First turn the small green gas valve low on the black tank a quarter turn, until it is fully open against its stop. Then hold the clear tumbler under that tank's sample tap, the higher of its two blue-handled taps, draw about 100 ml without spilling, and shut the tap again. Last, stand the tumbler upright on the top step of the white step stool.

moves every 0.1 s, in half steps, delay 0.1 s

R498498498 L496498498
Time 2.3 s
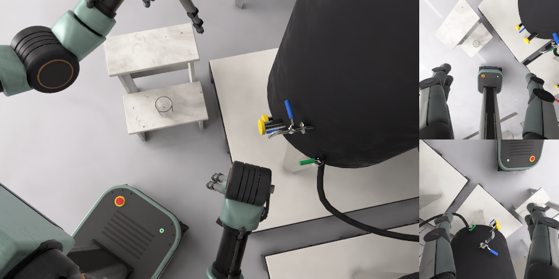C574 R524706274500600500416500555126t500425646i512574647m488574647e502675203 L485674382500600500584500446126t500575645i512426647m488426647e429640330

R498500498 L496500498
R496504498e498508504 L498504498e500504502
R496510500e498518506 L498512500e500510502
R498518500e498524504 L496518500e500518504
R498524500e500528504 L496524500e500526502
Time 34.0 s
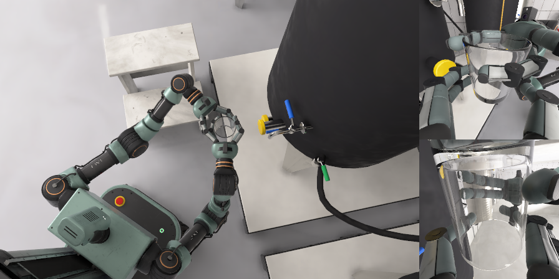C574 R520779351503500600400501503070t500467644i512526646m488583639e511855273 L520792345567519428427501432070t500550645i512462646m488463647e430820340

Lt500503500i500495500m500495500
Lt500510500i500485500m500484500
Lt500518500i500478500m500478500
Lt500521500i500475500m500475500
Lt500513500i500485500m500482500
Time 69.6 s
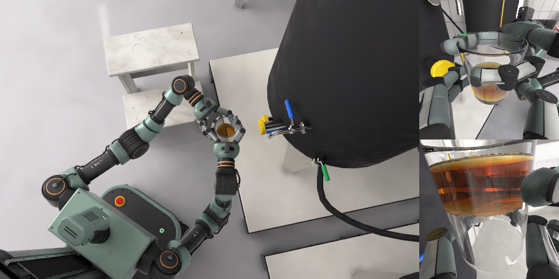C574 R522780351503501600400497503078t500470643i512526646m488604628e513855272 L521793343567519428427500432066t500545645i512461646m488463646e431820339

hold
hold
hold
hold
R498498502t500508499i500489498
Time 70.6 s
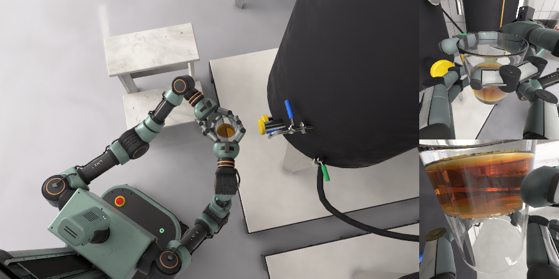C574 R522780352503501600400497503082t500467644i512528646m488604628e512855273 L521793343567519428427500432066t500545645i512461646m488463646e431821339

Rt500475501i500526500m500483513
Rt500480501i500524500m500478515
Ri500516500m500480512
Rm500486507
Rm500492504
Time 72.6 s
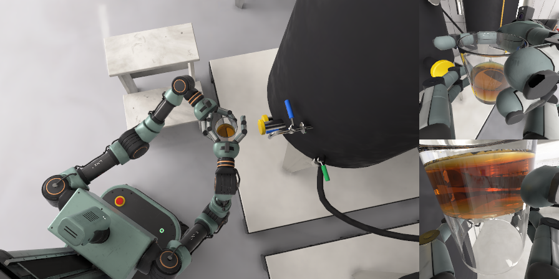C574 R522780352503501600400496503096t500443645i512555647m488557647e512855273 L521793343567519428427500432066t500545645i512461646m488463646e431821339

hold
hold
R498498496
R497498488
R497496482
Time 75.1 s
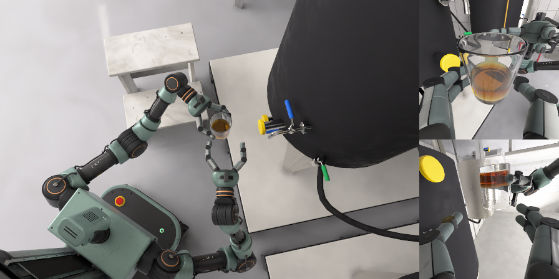C574 R521780327503501600400496503096t500443645i512555647m488557647e538847233 L514794351572519433432500427066t500545645i512461646m488463646e426827343

L438510564500484500500
L438510568500482500500t500476497i500519497m500519497
L438510568500482502500
L438512566502484502500
L438512568502482500500
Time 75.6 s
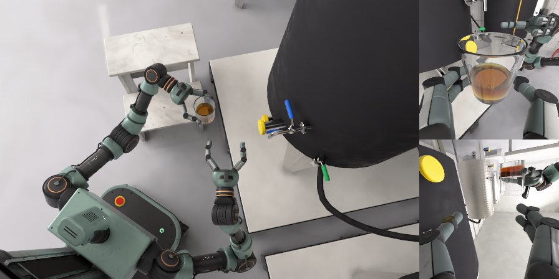C574 R521780327503501600400496503096t500443645i512555647m488557647e538847233 L499798369581521445444500417066t500545645i512461646m488463647e413835351

L438514570500482500500
L438512568500482500500
L438512568502482500500
L440512566502482500500
L438512568500482502500
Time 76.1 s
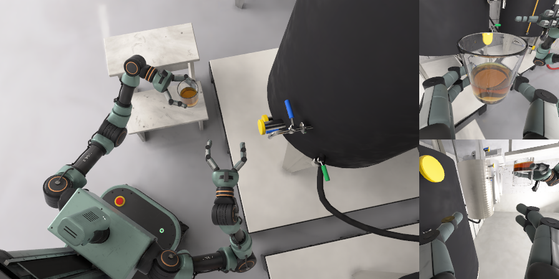C574 R521780327503501600400496503096t500443645i512555647m488557647e538847233 L481802389590522461460501408066t500545645i512461646m488463647e399839358

R500498498 L438512568500482502500
L440510568502482500500
L440510568502482500500
L440508570500480502500
L440508568500480502500
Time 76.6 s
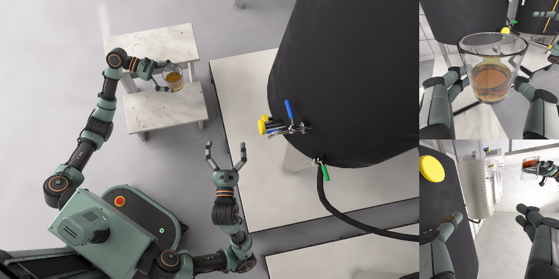C574 R521780327503502600400496503096t500443645i512555647m488557647e538846232 L467806406594523475474501403066t500545645i512461646m488463647e384839363

L440508568502482500500
L440508568502482500500
L442506570500480502500
L442506570500480502500
L442508570500480502500
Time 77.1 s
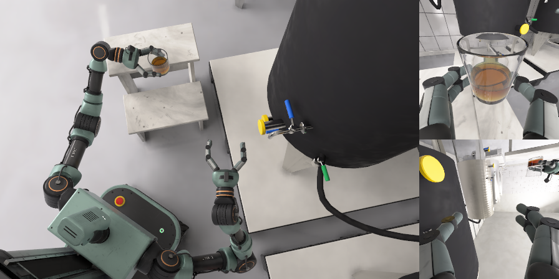C574 R521780327503502600400496503096t500443645i512555647m488557647e538846232 L452809425597524492491501400066t500545645i512461646m488463647e374835366

L444508566500482502500
L446508566502482502500
L453508557502484500500
L461510549500486500500
L470510536500490500500
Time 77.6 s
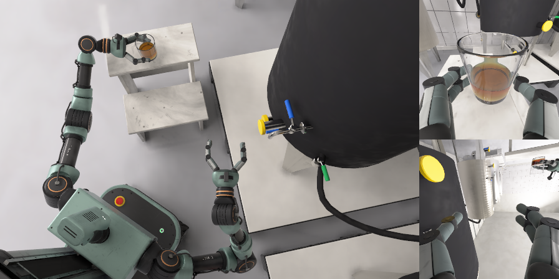C574 R521780327503502600400497503096t500443645i512555647m488557647e538846232 L438812442597525507506502400066t500545645i512462646m488463647e368830367

L480508525500492502500
L487510517500494502500
L491512509
L496506502
L498500500
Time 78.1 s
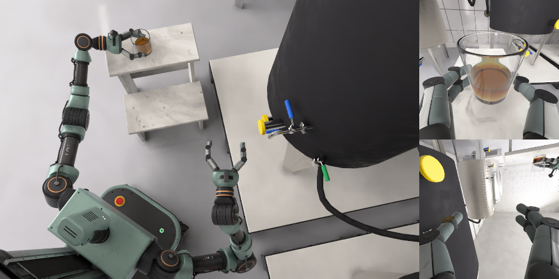C574 R521780327503502600400497503096t500443645i512555647m488557647e538846232 L434816448596526512511502401066t500545645i512462646m488463647e367829368

hold
hold
hold
hold
L500492498
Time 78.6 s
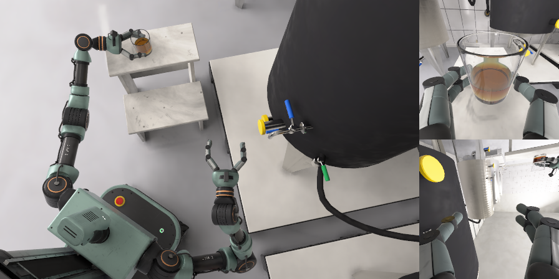C574 R521780327503502600400497503096t500443645i512555647m488557647e538846232 L434816448596526512511502401066t500545645i512462646m488463647e367829368

hold
hold
hold
L500496498
L500498498
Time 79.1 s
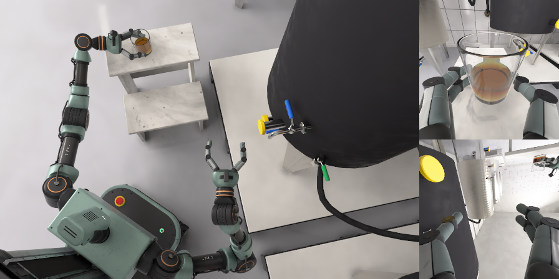C574 R521780327503502600400497503096t500443645i512555647m488557647e538846232 L434816448596526512511502401066t500545645i512462646m488463647e367828368

L500502498
L500504498
L500502498
L500502498
L500502498
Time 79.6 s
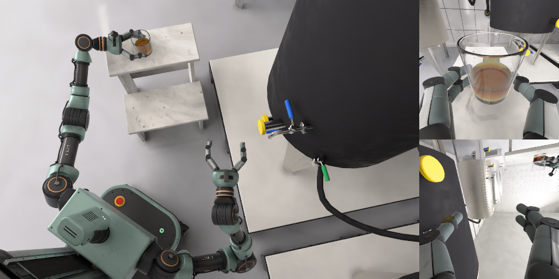C574 R521780327503502600400497503096t500443645i512555647m488557647e538846232 L434817448596526512512502401066t500545645i512462646m488463647e367829368

L500504498
L500502498
L498504498
L498506498
L498510498
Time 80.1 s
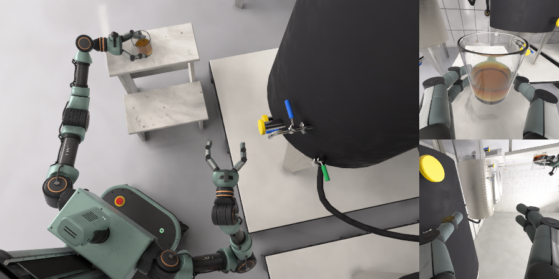C574 R521780327503501600400497503096t500443645i512555647m488557647e538846232 L434818448596525512511503401066t500545645i512462646m488463647e367830367

L500498500
L500498500498500500500
hold
hold
hold
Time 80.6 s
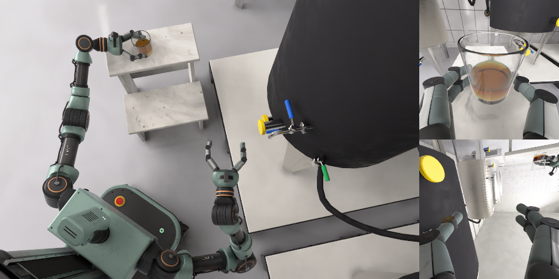C574 R521780327503501600400497503096t500443645i512555647m488557647e538846232 L434818448596525512511503401066t500545645i512462646m488463647e367830367

hold
L498498498t500486499i500510499m500511499
Lt500499500i500501500m500501500
Lt500501500i500499500m500499500
Lt500502500i500498500m500498500
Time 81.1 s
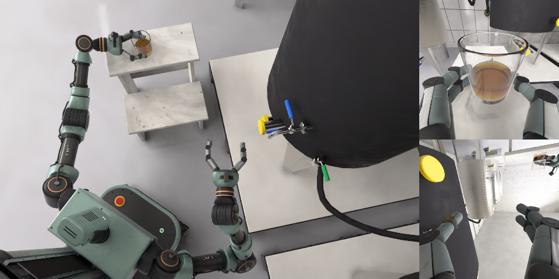C574 R521780327503501600400496503096t500443645i512555647m488557647e538846232 L434818448596525512511503401068t500547646i512461647m488462647e367830367

Lt500503500i500497500m500497500
Lt500507500i500490500m500490500
Lt500514500i500483500m500482500
Lt500516500i500480500m500479500
Lt500510500
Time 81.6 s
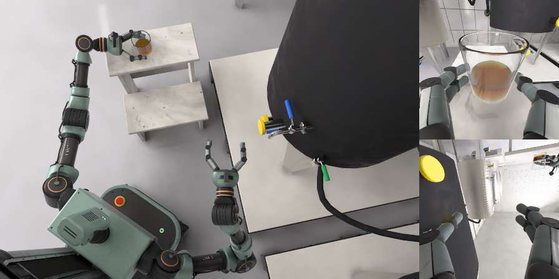C574 R521780327503501600400496503096t500443645i512555647m488557647e538846232 L434818448596525512511502401093t500558646i512447647m488448647e367830367

Lt500503499
hold
hold
hold
Lt500500501
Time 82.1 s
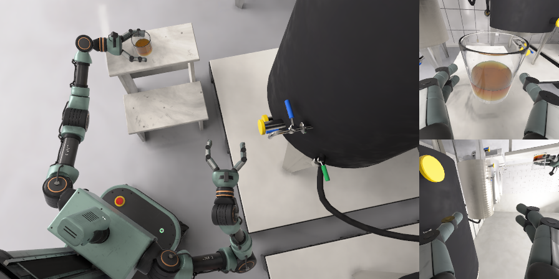C574 R521780327503501600400497503096t500443645i512555647m488557647e538846232 L434818448596525512511502401109t500564645i512437647m488437647e367830367

hold
hold
hold
hold
hold
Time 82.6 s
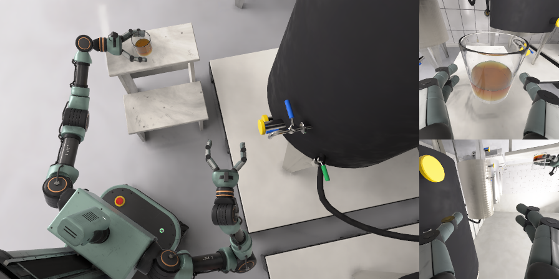C574 R521780327503501600400497503096t500443645i512555647m488557647e538846232 L434818448596525512511502401110t500564646i512437647m488437647e367830367

hold
L496498498
L490496497
L478496495
L464494494
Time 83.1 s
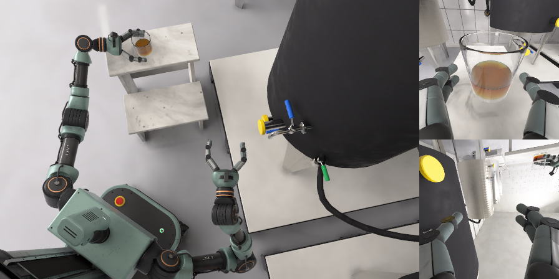C574 R521780327503501600400497503096t500443645i512555647m488557647e538846232 L432818448596525512511502401110t500564646i512437647m488437647e365831367

L447490493
L433482490
L421476489
L421472489
L431472490
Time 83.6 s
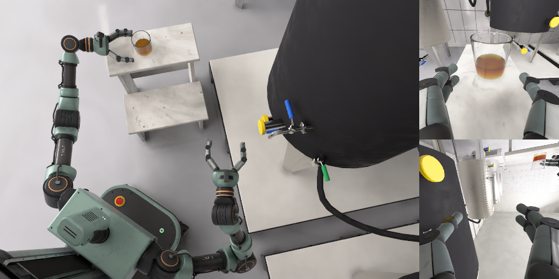C574 R521780327503501600400497503096t500443645i512555647m488557647e538846232 L416814446596525512512502401110t500564646i512437647m488437647e353830366

L447476491
L468486494
L486492497
hold
hold
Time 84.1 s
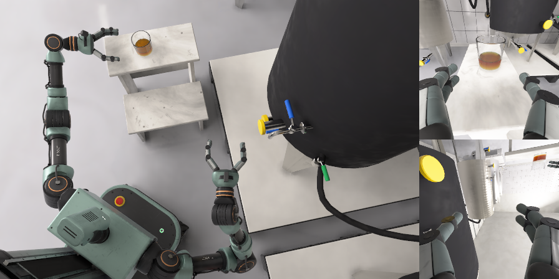C574 R521780327503502600400497503096t500443645i512555647m488557647e538846232 L406811445596525512511502401110t500564646i512437647m488437647e349828365

hold
hold
hold
L500500500
hold
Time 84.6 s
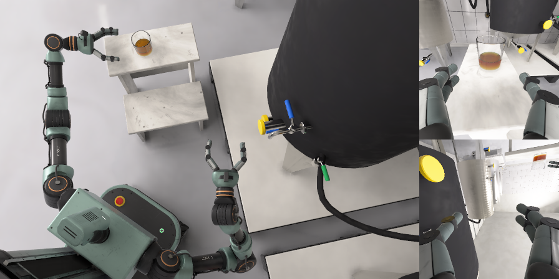C574 R521780327503501600400497503096t500443645i512555647m488557647e538846232 L406811445596525512511502401110t500564646i512437647m488437647e349828366

hold
hold
hold
hold
hold
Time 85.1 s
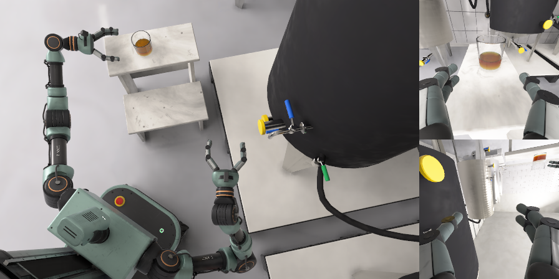C574 R521780327503501600400497503096t500443645i512555647m488557647e538846232 L406811445596525512511502401110t500564646i512437647m488437647e349828366

hold
hold
hold
hold
hold
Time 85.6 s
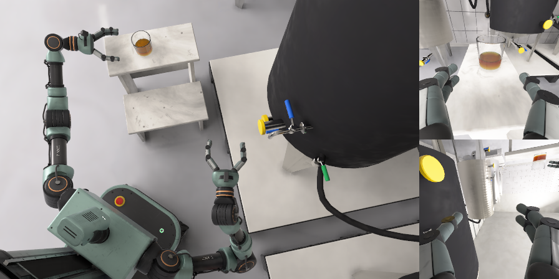C574 R521780327503501600400497503096t500443645i512555647m488557647e538846232 L406811445596525512511502401110t500564646i512437647m488437647e349828366

hold
hold
hold
hold
hold
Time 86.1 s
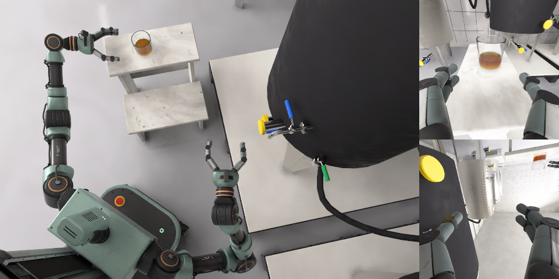C574 R521780327503501600400497503096t500443645i512555647m488557647e538846232 L406811445596525512511502401110t500564646i512437647m488437647e349828366

done
